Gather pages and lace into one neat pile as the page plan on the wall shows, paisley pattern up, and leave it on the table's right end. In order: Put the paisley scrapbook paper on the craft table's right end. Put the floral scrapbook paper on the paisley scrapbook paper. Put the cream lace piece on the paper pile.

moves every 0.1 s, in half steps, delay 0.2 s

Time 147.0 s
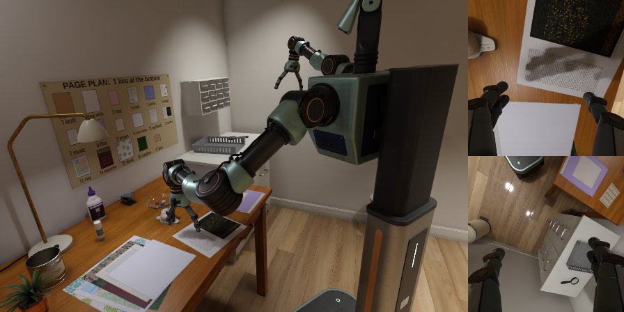C519 R578528628484599502401484494126t500425646i512574647m488574647e618501559 L442639462501600499588499453118t500569646i512433647m488433647e489573400

L449504391
L457518400500502503500
L467534415
L478548434
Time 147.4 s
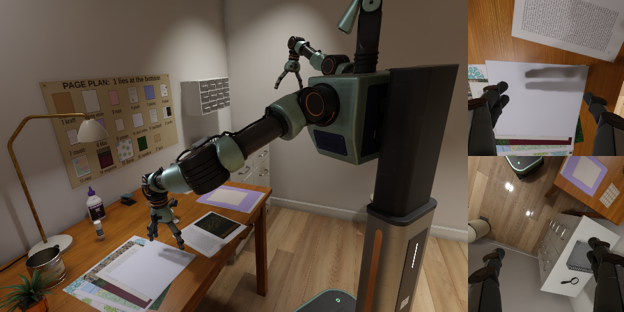C519 R578528628484599502401484494126t500425646i512574647m488574647e618501559 L431640440500600500588500453118t500569646i512433647m488433647e483551389

L490552461
L499542483
L502526493
L503512497
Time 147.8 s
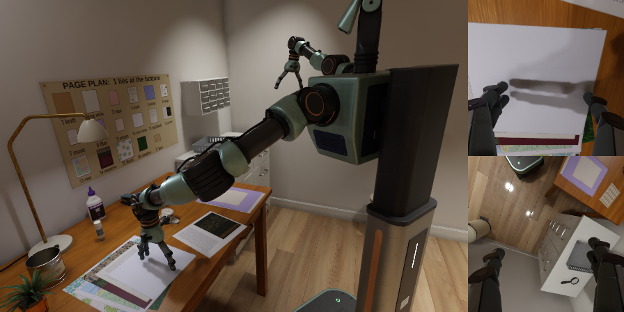C519 R578528627484599502401484494126t500425646i512574647m488574647e618501559 L426651428500600500588500452118t500569646i512433647m488433647e485554388

hold
Lm500499500
hold
Lt500496500i500504500m500504500
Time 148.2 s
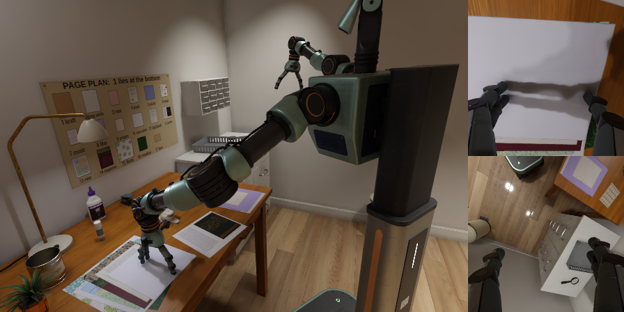C519 R578528628484599502401484494126t500425646i512574647m488574647e618501559 L426653428500600500588500452119t500569646i512433647m488433647e487559389

L503500497t500488500i500512500m500511500
L502500496i500512500m500512500
L503500497t500489500i500512500m500512500
Lt500493500i500513500m500512500
Lt500494500i500513500m500513500
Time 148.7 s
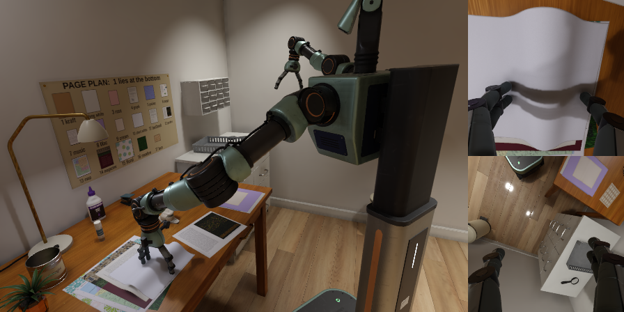C519 R578528628484599502401484494126t500425646i512574647m488574647e618501559 L426653428500600500588500452104t500561645i512441646m488440646e487559389

Lt500493500i500513500m500513500
Lt500492500i500513500m500513500
L504500499t500491500i500513500m500513500
L506496498t500490501i500512501m500513501
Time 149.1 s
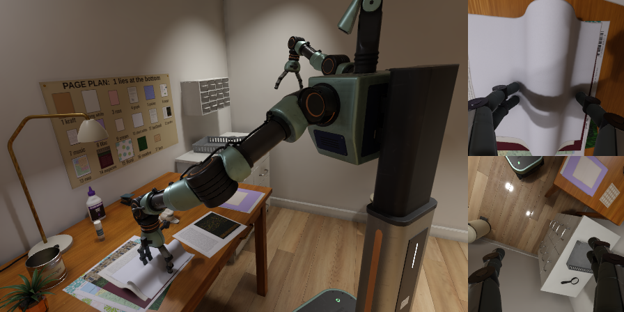C519 R578528628484599502401484494126t500425646i512574647m488574647e618501559 L426653428499600500588501452086t500555645i512453646m488452646e487559389

L506492498t500490500i500512500m500512500
L503486497t500491500i500505500m500506500
L503480500t500491500i500505500m500505500
L503474500t500488500m500504500
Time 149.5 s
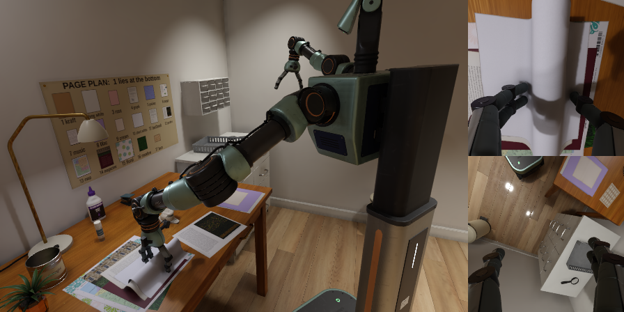C519 R578528628484599502401484494126t500425646i512574647m488574647e618501559 L426652428499600500588500452062t500545646i512466647m488465647e486558389

L503470500t500498500m500503500
L495462510t500498500i500505500m500504500
L487452522t500499500i500505500m500505500
L476436534
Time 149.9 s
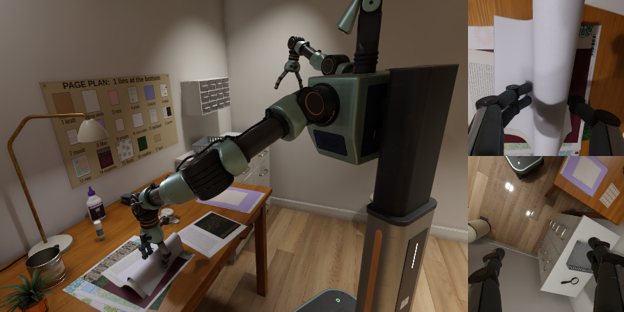C519 R578528628484599502401484494126t500425646i512574647m488574647e618501559 L426648428500600500588500452047t500534646i512470646m488470646e484552388

L470420542t500497500i500504500m500503500
L470420542t500497499m500503499
L473426536i500503500m500503500
L478438529
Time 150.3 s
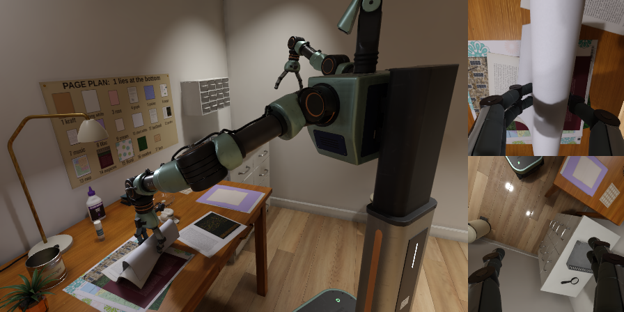C519 R578528628484599502401484494126t500425646i512574647m488574647e618501559 L421636434500600500588500452041t500533646i512475646m488475646e481549390

L484452524
L490466516
L493476511
Lt500500501
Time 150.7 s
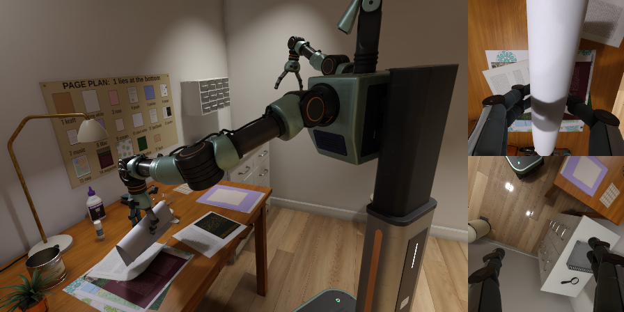C519 R578528628484599502401484494126t500425646i512574647m488574647e618501559 L416624441500600500588500452036t500531645i512478646m488477646e480551395

hold
L504498499
Li500501500
hold
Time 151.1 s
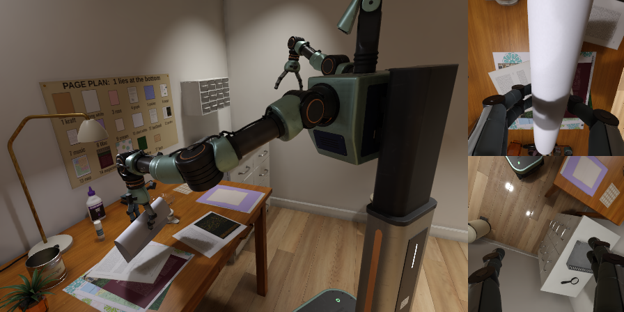C519 R578528628484599502401484494126t500425646i512574647m488574647e618501559 L414621443500600500588500452036t500531645i512478646m488478646e479552397

Lt500499500m500501500
L506496500
L510496512
L516498528
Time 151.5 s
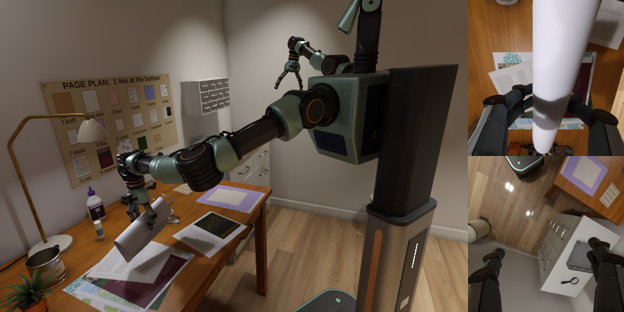C519 R578528628484599502401484494126t500425646i512574647m488574647e618501559 L414621443500600500588500452036t500531646i512479646m488478646e479552397

L530500553i500501500
L541500576
L549498595501498502500
L550498599
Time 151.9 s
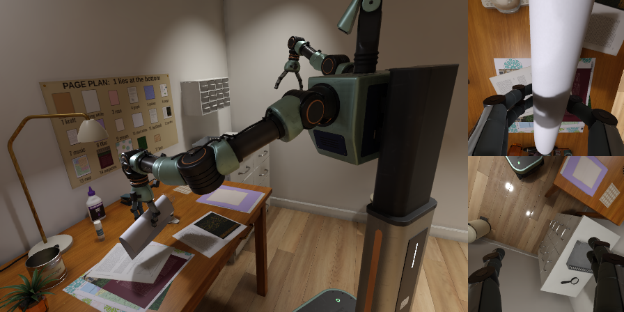C519 R578528628484599502401484494126t500425646i512574647m488574647e618501559 L417621449500600500588500452035t500530646i512479646m488478646e480556399

L550500599
L550502599
L550500599
L553500602501498502500
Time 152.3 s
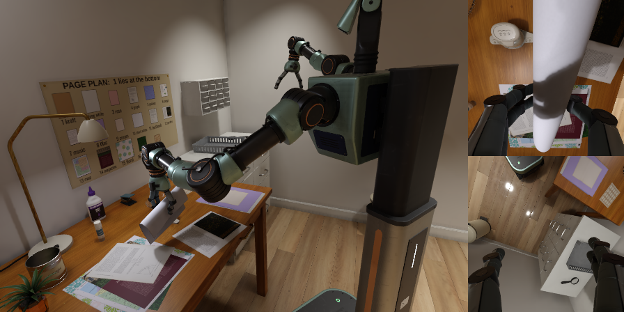C519 R578528628484599502401484494126t500425646i512574647m488574647e618501559 L427622469499600500588501453034t500530646i512480646m488478646e483569411

L552500601
L553502602
L552500601
L550500599501498502500
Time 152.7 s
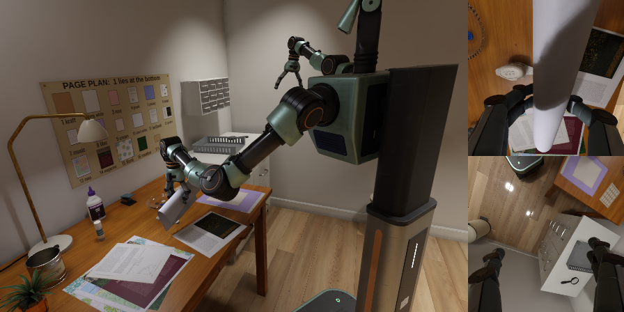C519 R578528628484599502401484494126t500425646i512574647m488574647e618501559 L437622490499600501588502453034t500530646i512480646m488478646e488580430

L550500602
L549502598
L550502599
L550500599t500499500
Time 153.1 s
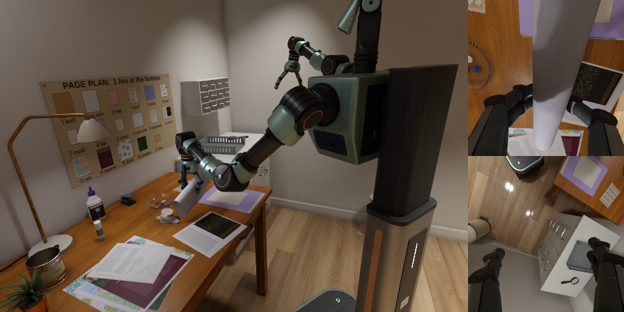C519 R578528628484599502401484494126t500425646i512574647m488574647e618501559 L447623511498600501589502454034t500530646i512480646m488478646e496584450

L549500600501498502500m500501500
L550500599
L550500599
L552504595
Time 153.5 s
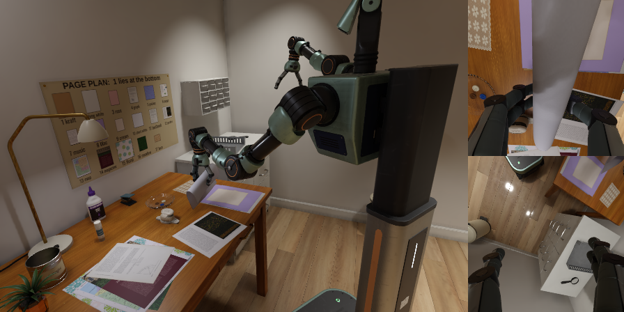C519 R578528628484599502401484494126t500425646i512574647m488574647e618501559 L457624532498600501589502455034t500530646i512480646m488479646e505581469

L559522576500498500500i500501500
L567542548499498498500
L567560511498500494500
L558566485498500491500
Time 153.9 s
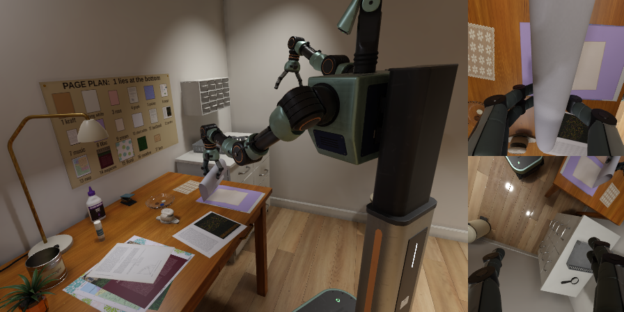C519 R578528628484599502401484494126t500425646i512574647m488574647e618501559 L467626551498600501589502455033t500530646i512480646m488479646e512572483

L546564474498500491500
L536550477498500491500
L525536484496500493500
L518524490496500493500
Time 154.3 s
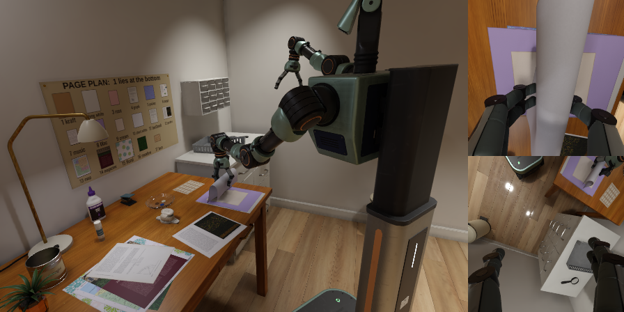C519 R578528628484599502401484494126t500425646i512574647m488574647e618501559 L480639551503600498590497456033t500530646i512481646m488479646e518577483

L509510495
Lt500499500
hold
Lm500501500
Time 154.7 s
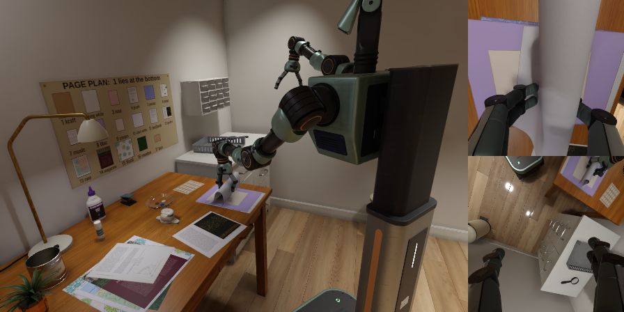C519 R578528628484599502401484494126t500425646i512574647m488574647e618501559 L484645549508600496589491456033t500530646i512481646m488479646e519578482

hold
L500498497500496500500
L500498497500494500500
L500498497500490500500i500501500
L502498496500488500500
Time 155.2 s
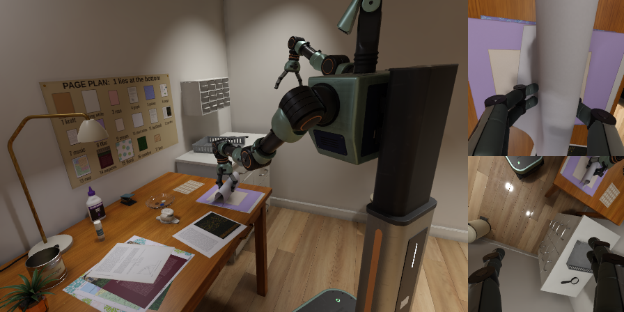C519 R578528628484599502401484494126t500425646i512574647m488574647e618501559 L483645549508600496590491457031t500529646i512481646m488480646e519578482

L502498496500488500500
L502496496500488500500
L500496497500490500500
hold
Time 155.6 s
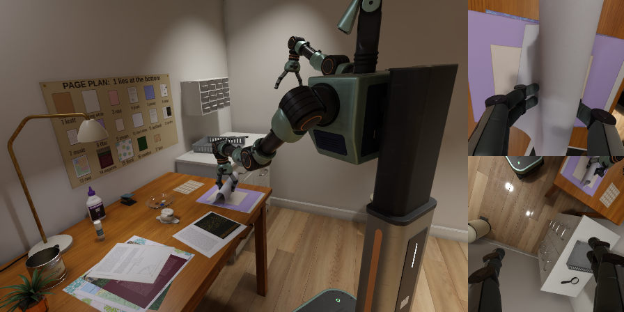C519 R578528628484599502401484494126t500425646i512574647m488574647e618501559 L483645549508600497593491464031t500529646i512481646m488480646e519579482

L500498497500498500500
hold
hold
hold
Lt500502501i500496502m500497502
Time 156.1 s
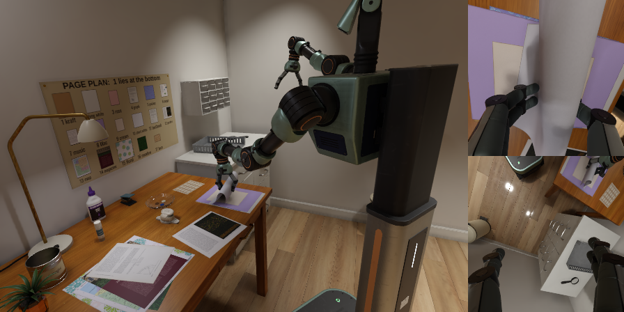C519 R578528628484599502401484494126t500425646i512574647m488574647e618501559 L483645549508600497594491468031t500529646i512481646m488480646e518579482

L502496496t500518504i500478505m500479505
L502494496t500534503i500460503m500461503
L502492496t500541499i500456499m500457499
L502482499t500527497i500466496m500466496
L499474496t500515496i500480496m500480496
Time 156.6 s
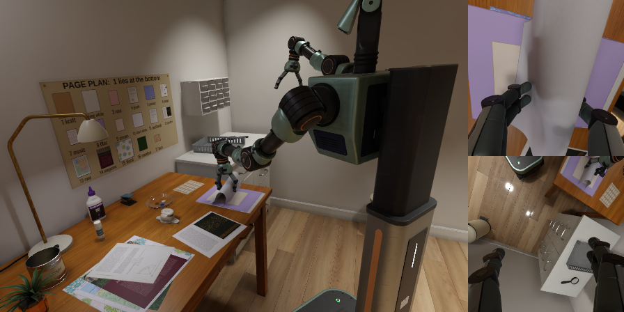C519 R578528628484599502401484494126t500425646i512574647m488574647e618501559 L483645549508600497594491468068t500546650i512461651m488461651e518579482

L489476478501498502500
L474482454
L457484431501498502500
L446482418501496502500
